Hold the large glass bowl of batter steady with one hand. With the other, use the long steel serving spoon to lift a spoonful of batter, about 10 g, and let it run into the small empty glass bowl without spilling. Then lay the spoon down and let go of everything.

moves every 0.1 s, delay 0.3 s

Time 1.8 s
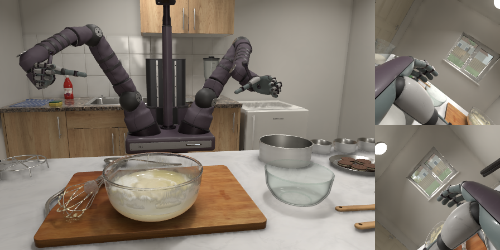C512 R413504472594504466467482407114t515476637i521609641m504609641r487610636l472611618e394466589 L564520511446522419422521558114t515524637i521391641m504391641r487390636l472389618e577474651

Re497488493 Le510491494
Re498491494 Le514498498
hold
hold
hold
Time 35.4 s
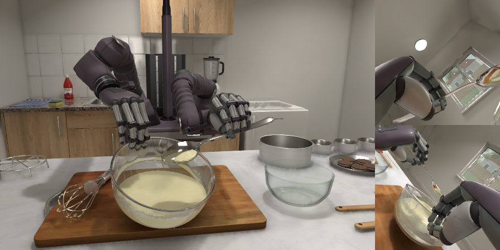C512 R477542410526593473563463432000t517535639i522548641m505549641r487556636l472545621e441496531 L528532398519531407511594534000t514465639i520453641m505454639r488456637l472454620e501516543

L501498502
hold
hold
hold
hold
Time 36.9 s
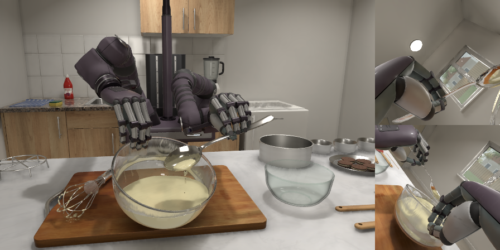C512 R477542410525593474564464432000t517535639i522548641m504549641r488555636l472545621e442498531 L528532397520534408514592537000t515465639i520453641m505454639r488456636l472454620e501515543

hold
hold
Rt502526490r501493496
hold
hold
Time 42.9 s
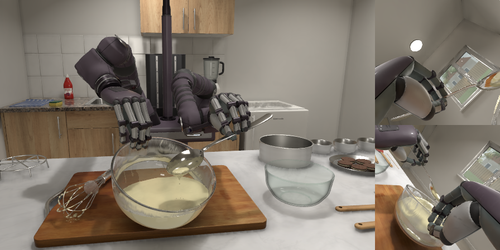C512 R477542410525593474564464432000t516535639i522548641m504549641r488555636l472545621e442498531 L528532397520534408514592537000t515466639i523454640m504454639r487455635l473455620e501515543

hold
hold
Li496515492
hold
hold
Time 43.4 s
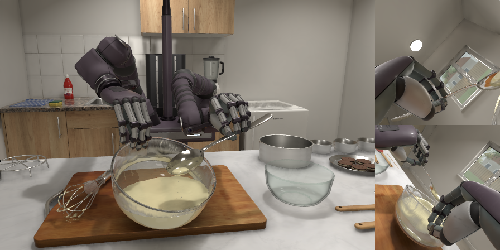C512 R477542410525593474564464432000t516535639i522548641m504549641r488555636l472545621e442498531 L528532397520534408514592537000t515466639i523454640m504454639r487455635l473455620e501515543

hold
Li497516491r501503499
hold
hold
Li500518491l499500500
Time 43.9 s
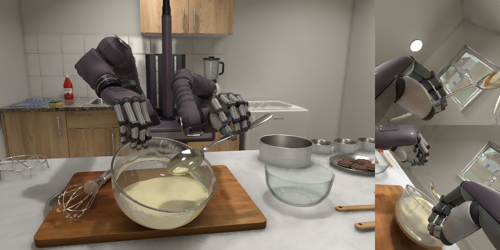C512 R477542410525593474564464432000t516535639i522548641m504549641r488555636l472545621e442498531 L528532397520534408514592537000t515466639i521454640m504454639r487455635l473455620e501515543

hold
hold
hold
hold
hold
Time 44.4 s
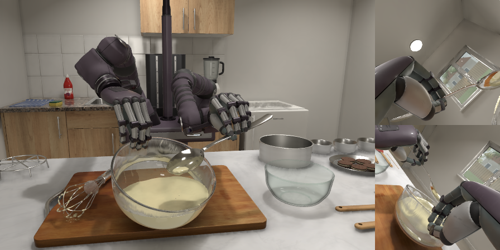C512 R477542410525593474564464432000t516535639i522548641m504549641r488555636l472545621e442498531 L528532397520534408514592537000t515466639i519454640m504454639r487455636l472455620e501515543

hold
hold
hold
L499505499503501498500
L497511496506502495500
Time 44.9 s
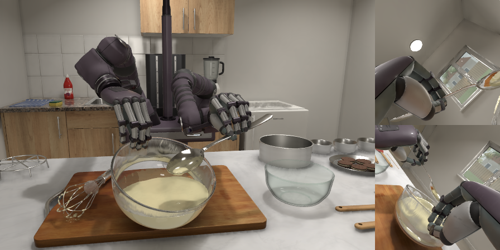C512 R477542410525593474564464432000t516535639i522548641m504549641r488555636l472545621e442498531 L528532397520534408514592537000t515466639i519454640m504454639r487455636l472455620e501515543

L495519493507503494500
L495523493507503494500
L496525495505502496500
L497523497
L499522498t503470487i499516491l500501500
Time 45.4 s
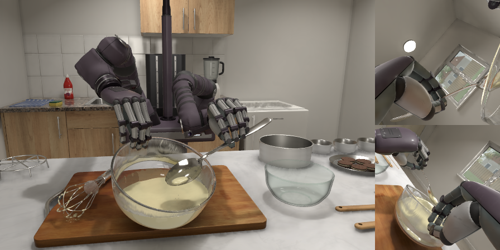C512 R477542410525593474564464432000t516535639i522549641m504549641r488555636l472545621e442498531 L527537395520538410520589542000t515466639i519454640m504454639r487455636l472455620e502517542

L500519499
L500514499499501501500i501518490
L500511500499501502500t503471488i503520489r500502500l500501500
L500507499498501504500
L500506499498500504500i501519490
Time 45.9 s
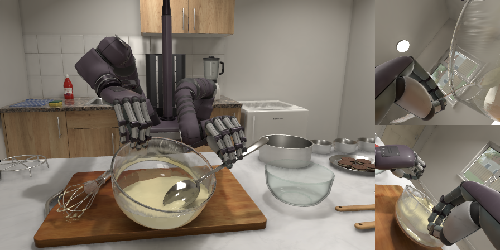C512 R477542410525593474564464432000t516535639i522549641m504549641r488555636l472545621e442498531 L526548393520541411523586545000t514465639i515454640m504454639r487456635l472456620e505524541

L501505499497500504500i499516492r501503499l501501500
R501497501 L501504500497500503500
L500503501498501503500t500471488i498515493r501503499
L500502501498501503500
Lt499471487i496514493
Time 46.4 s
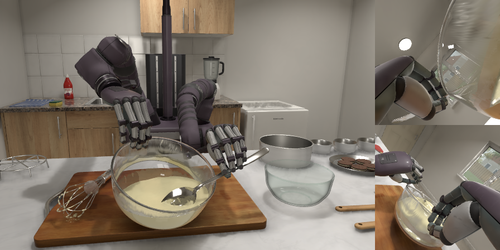C512 R477542410525593474564464432000t516535639i522549641m504549641r488555636l472545621e442498531 L525551392518539410519589542000t517466639i522454640m504455639r487456636l473457620e507529540

L501501502498500503500i495512493r501504498
Rt500526490i496477487r501492496 L501500502i495514493
L502500502498501503500t500471488i497516491
L503498503496501505500
L506495504494501508500t500472488i499518490
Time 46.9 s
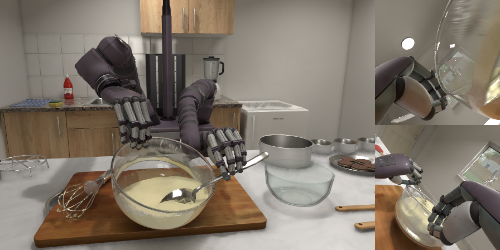C512 R477542410525593474563464432000t516535639i522549641m504549641r488555636l472545621e443498531 L525553391516538409516590540000t516465639i522453641m504454639r487456637l473457620e509532539

L508488506490502511500
L508481509486502513500
R500498502 L503474513483503513500
R498500504497500498500 L497470516481503511500e498506501
R495503507496500497500 L490467519482502508500i500518490m501506497l499501499e490501502
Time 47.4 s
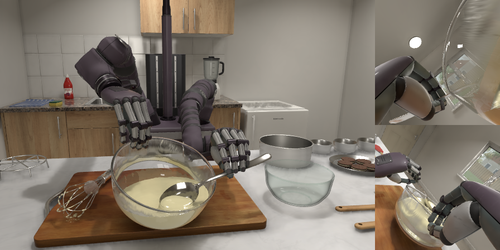C512 R478542409525593474564464432000t516535639i522549641m504549641r488555636l472545621e443498531 L527551392510531405507595532000t515465639i519453640m504454639r487457636l473457621e511534539

R492506510495500496500e487481507 L486467521483502504500
R489509512494501495500 L485468525485501501500
R487512515493501494500 L487471527487501500500
R487514516493500494500 L490473527489501500500
R487516517493500494500 L492478523492500500500
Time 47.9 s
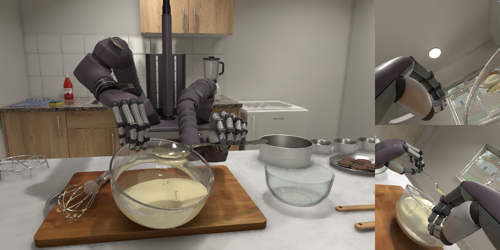C512 R476544411527592471563460433000t516535639i522548641m504549641r488555636l472545621e440493532 L524537398504507400496600506000t515465639i519453640m504454639r487457636l472457620e507533540

R487517516493500494500 L495486516495500500500
R488518514493500494500
R490516512494500495500 L500497503i499517491
R493514510495500495500
R496510507 L502499501500500500500i500519490
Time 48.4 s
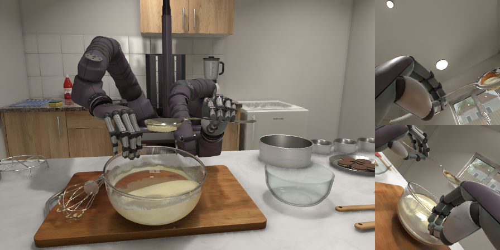C512 R471551417535586462558448437000t516535639i522548641m504549641r488554635l472545621e428486536 L520527407503494400497600494000t515465639i519453640m504454639r487457636l472457620e498526542

R497506505498500497500 L501499502i503521489
R499502503 Li501519490m500507496
Li497512494
Rm500491495r500494497 Li499515493
Li499517491m501506497
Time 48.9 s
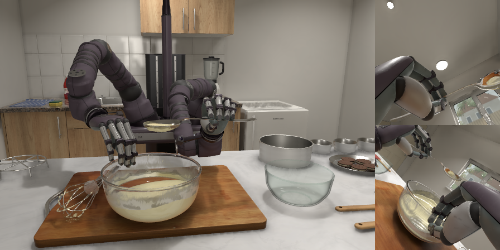C512 R468556419539581457556442441000t515535639i522547641m504548641r488554635l472545621e418487536 L520527407503494400497600494000t515466639i521454640m504454639r487456637l472456620e498526543

Li498515492
hold
Li501519489
Li498516492m500507496
Li498514493
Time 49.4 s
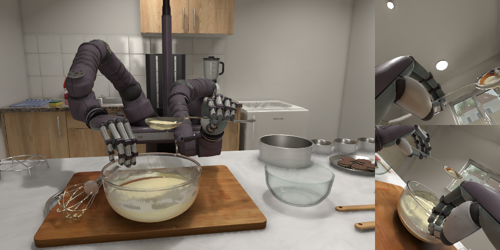C512 R468557419540581457555441441000t515535639i522547641m503548641r487554635l472545621e417487536 L520527408503494400497600494000t514465639i519453640m504454639r487456637l472457620e498526543

Li499515492
Li499517491m501506497
Li498515492
Li499517491
Li502520489m500507496
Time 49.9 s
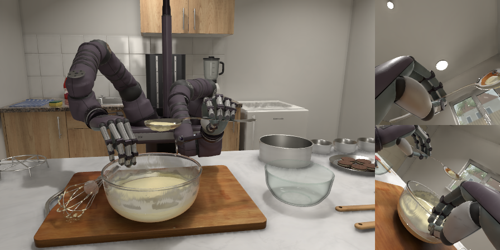C512 R468557419540581457555441441000t515535639i522547641m503548641r487554635l472545621e417487536 L520527408503494400497600494000t514465639i521453640m504454639r487456637l472457620e498526543

Li500518491
hold
Li499515492
Li496509496m501506497r501505497
hold
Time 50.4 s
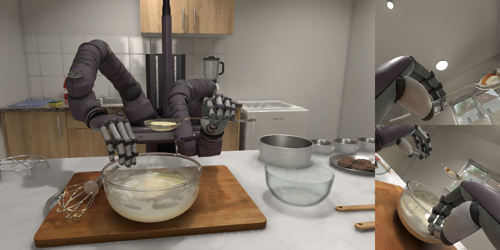C512 R468557419540581457555441441000t515535639i522547641m503548641r487554635l472545621e417487536 L520527408503494400497600494000t515466639i523454640m504454639r487456637l472457620e498526543

Rt503526490i496478487r501494497 Lt502471488i497511495l501501499
Li497514493
hold
hold
hold
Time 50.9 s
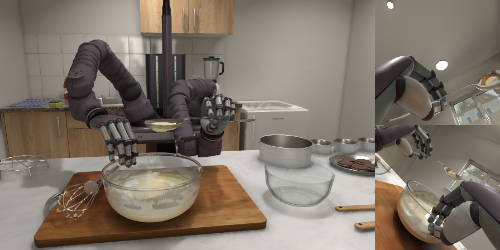C512 R468557419540581457555441441000t515535639i522547641m503548641r488554635l472545621e417487536 L520527408503494400497600494000t514465639i522453641m504454639r487456636l472457620e498526543

Li498515492m500507496
hold
hold
Lt503471488i496512494m501506497
Rr501495497
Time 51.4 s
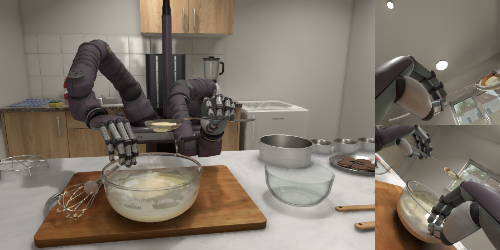C512 R468557419540581457555441441000t515535639i522547641m503548641r488554635l472545621e417487536 L520527408503494400497600494000t514466639i523453641m504454639r487457636l473456620e498526543

hold
Li498516492m500507496l500500501
Rr500496498
hold
Li497514492l500501499
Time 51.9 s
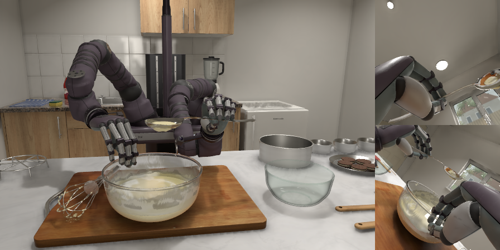C512 R468557419540581457555441441000t516535639i522547641m503548641r488555635l472545621e417487536 L520527408503494400497600494000t514465639i521453641m505454639r487457636l473457620e498526543

hold
hold
Li498516492
hold
hold
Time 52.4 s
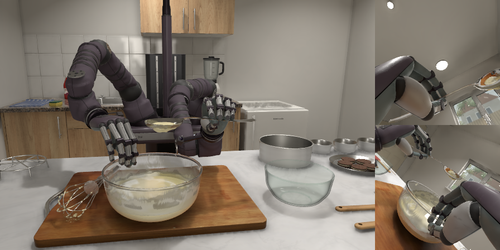C512 R468557419540581457555441441000t515535639i522547641m503549641r488555635l472545621e417487536 L520527408503494400497600494000t514465639i521453640m504454639r487457636l472456620e498526543

Li496513494l501501500
hold
hold
Li497515492
hold
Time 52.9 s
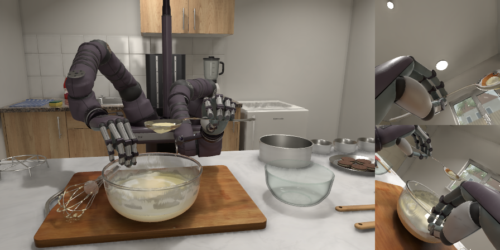C512 R468557419540581457555441441000t515535639i522547641m503549641r488555635l472545621e417487536 L520527408503494400497600494000t515465639i523453641m504454639r487457636l473456620e498526543

hold
Lt503471488i496514493r501505497
hold
hold
Ri495477486r500496498
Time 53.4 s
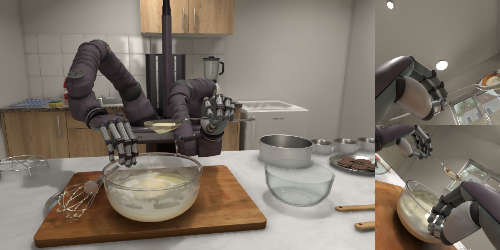C512 R468557419540581457555441441000t515535639i522547641m503549641r488555635l472545621e417487536 L520527408503494400497600494000t515465639i524453640m504454639r487456636l473456620e498526543

hold
hold
hold
hold
hold
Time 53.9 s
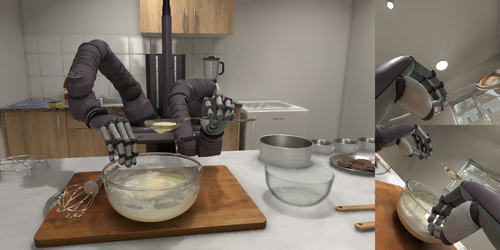C512 R468557419540581457555441441000t515535639i522547641m503549641r487555635l472545621e417487536 L520527408503494400497600494000t515465639i523453641m504454639r487457636l473456620e498526543

hold
hold
hold
hold
Li496515492r502506497l499501499
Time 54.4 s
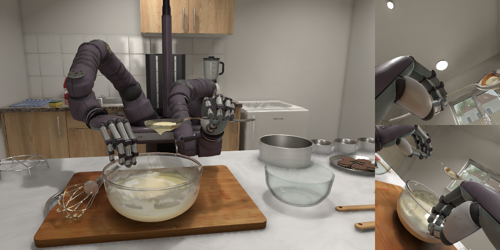C512 R468557419540581457555441441000t515535639i522547641m503549641r487555635l472545621e417487536 L520527408503494400497600494000t515465639i523453641m504454639r487457636l473456620e498526543

hold
hold
hold
Li497517492
hold
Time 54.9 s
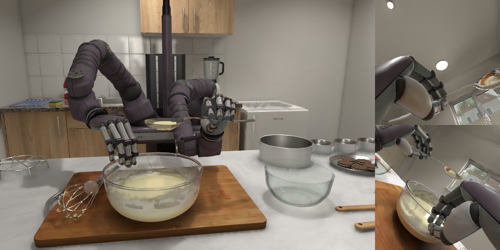C512 R468557419540581457555441441000t515535639i522547641m503549641r487555635l472545621e417487536 L520527408503494400497600494000t515465639i522453641m504454639r487457636l472457620e498526543

hold
Ri495477485m501490494r501497499
hold
hold
hold
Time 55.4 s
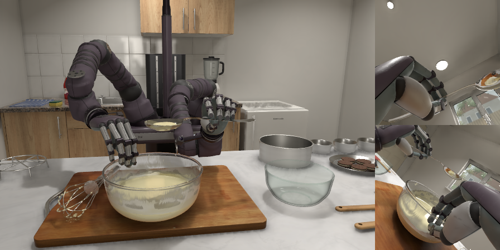C512 R468557419540581457555441441000t515535639i522547641m503549641r487555635l472545621e417487536 L520527408503494400497600494000t515465639i523453641m504454639r487457636l472457620e498526543

hold
hold
Lt504471488i496516491l501500500
hold
hold
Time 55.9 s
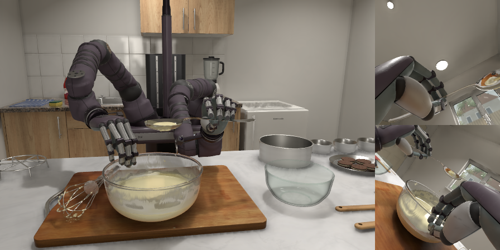C512 R468557419540581457555441441000t515535639i522547641m504549641r488556635l472545621e417487536 L520527408503494400497600494000t515465639i523453641m504454639r487457636l472457620e498526543

Li499518490
hold
Rt503527489i495476485
hold
hold
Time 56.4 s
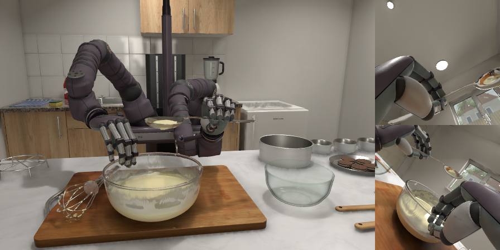C512 R468557419540581457555441441000t515535639i522547641m504549641r488556635l472545621e417487536 L520527408503494400497600494000t515465639i519453640m504455639r487458636l473457620e498526543

hold
hold
hold
hold
hold
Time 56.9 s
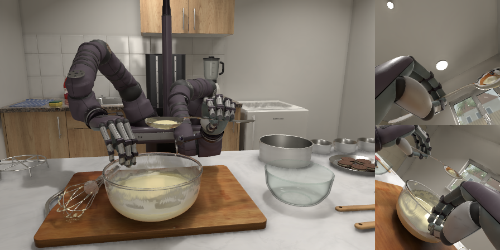C512 R468557419540581457555441441000t515535639i522547641m504549641r488556635l472545621e417487536 L520527408503494400497600494000t515465639i519453640m504455639r487458636l473457620e498526543

hold
hold
Lt503472488
hold
L505498505500499500500
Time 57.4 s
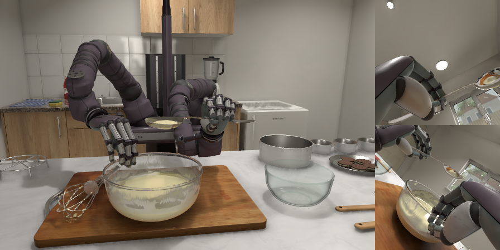C512 R468557419540581457555441441000t515535639i522547641m504549641r488556635l472545621e417487536 L520527408503494400497600494000t515465639i519453640m504455639r487458636l473457620e498526543

L513498510500496500500
L523497517500493500500
L532496524500490500500
L539496529500487500500
L544496532500485500500
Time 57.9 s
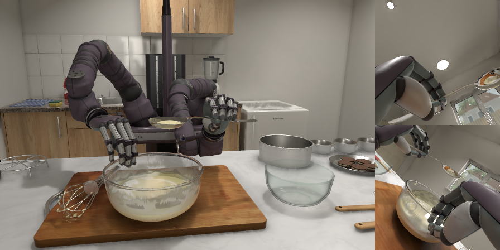C512 R468557419540581457555441441000t515535639i522547641m504549641r488556635l472545621e417487536 L522527409506494400497600494000t515465639i519453640m504455639r487458636l473457620e497525543

L547496534500484500500
L548496535500483500500
L548496535500483500500
L548496534500483500500
Rt504526489m501489493r500497499 L548496534500483500500e502489502
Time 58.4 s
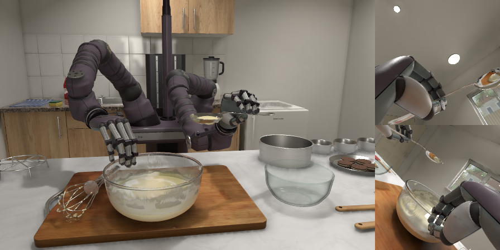C512 R468557419540581457555441441000t515535639i522547641m504549641r488556635l472545621e417487536 L541526422525494403499600494000t515465639i519453640m504455639r487458636l473457620e494516546

L549496534500482500500
L549496533500482500500
L549495532500481500500
L547496530500482500500t502472488r501504498
L543496528500484500500
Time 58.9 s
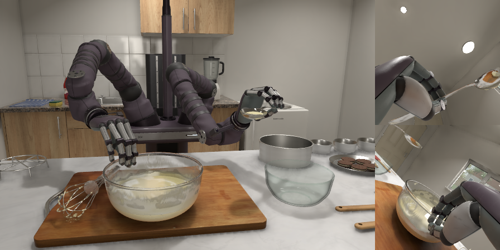C512 R468557419540581457555441441000t516535639i522547641m504549641r488556635l472545621e417487536 L562525437549495413501600494000t515465639i519453640m504455639r487458636l473457620e494509547

L536497523500486500500
L528497518500489500500
L518498512500493500500
hold
L503499503499499500500
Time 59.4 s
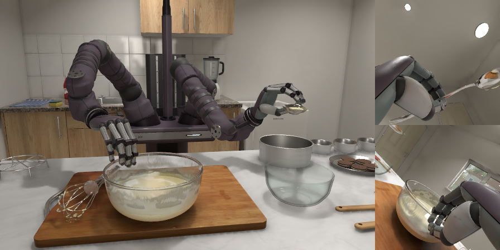C512 R468557419540581457555441441000t515535639i522547641m504549641r488556635l472545621e417487536 L582523449569495427502600495000t514465639i519453640m504455639r487457636l473457620e498504547

hold
hold
hold
hold
hold
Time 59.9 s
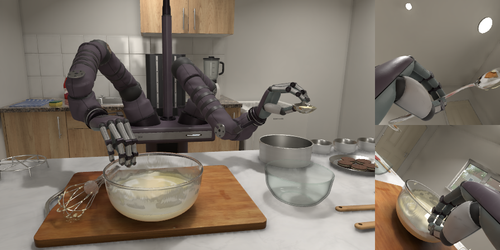C512 R468557419540581457555441441000t515535639i522547641m504549641r488556635l472545621e417487536 L586523451572494431503600495000t514465639i519453640m504455639r487457636l473457620e499503547

L499499501
hold
hold
hold
L500499501500500500500
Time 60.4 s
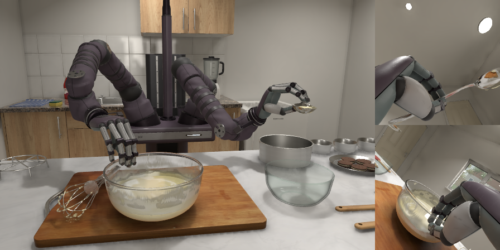C512 R468557419540581457555441441000t515535639i522547641m504549641r488556635l472545621e417487536 L585523451572494431503600495000t514465639i519453640m504455639r487457636l473457620e499504547

L500502501503499502500
L499506501506499504500
L498511502510499506500e494490506
L498516502514498508500e493486508
L498518501517498509500
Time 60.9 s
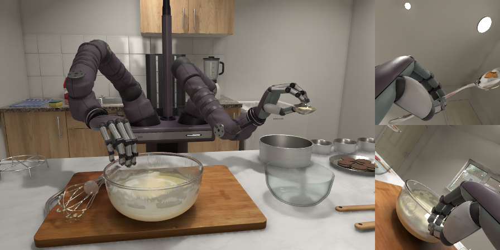C512 R468557419540581457555441441000t515535639i522547641m504549641r488556635l472545621e417487536 L585524451572497431502600497000t514465639i519453640m504455639r487457636l473457620e499503547

Rt505526490 L497519499519497510500
L497515498520497508500
L497509497519497506500
L497502497519497504500
L496498495519496503500
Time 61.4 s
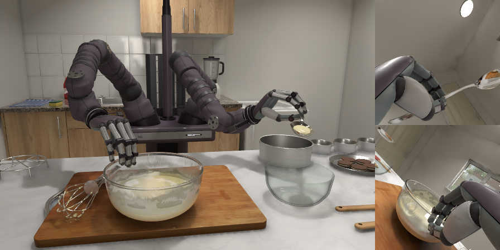C512 R468557419540581457555441441000t516535639i522547641m504549641r488556635l472545621e417487536 L584533451573521435489598519000t514465639i519453640m504455639r487457636l473457620e497496551

L496496494519496501500
L497496493519496501500
L496493491519496500500
L494490489519496500500
L493488487519495499500
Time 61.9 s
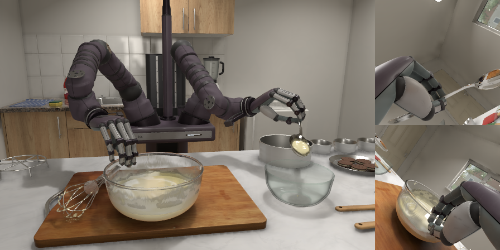C512 R468557419540581457555441441000t516535639i522547641m504549641r488556635l472545621e417487536 L583535449575542449483587546000t514465639i519453640m504455639r487457636l473457620e498486556

L493486486519495498500
L493486485519495498500
L493487485519495498500
L494488485518495498500
L495490485517496498500
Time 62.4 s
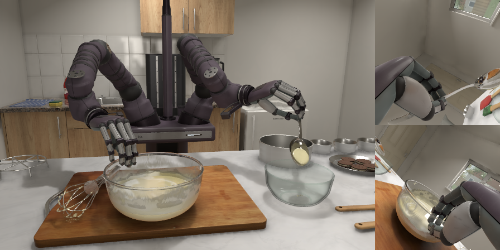C512 R468557419540581457555441441000t516535639i522547641m504549641r488556635l472545621e417487536 L581532445579553468480571567000t514465639i519453640m504455639r487457636l473457620e505480558

L496492488514497498500
L497494491510498499500
L498496496506499499500
hold
L500499501
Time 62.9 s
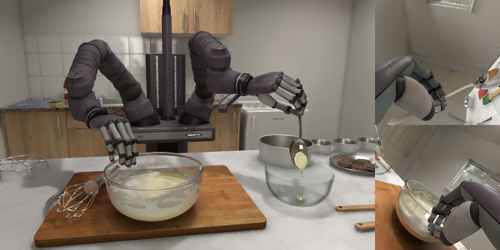C512 R468557419540581457555441441000t516535639i522547641m504549641r488556635l472545621e417487536 L578528439582556487476553581000t514465639i519453640m504455639r487458636l473457620e516480555

hold
hold
hold
hold
hold
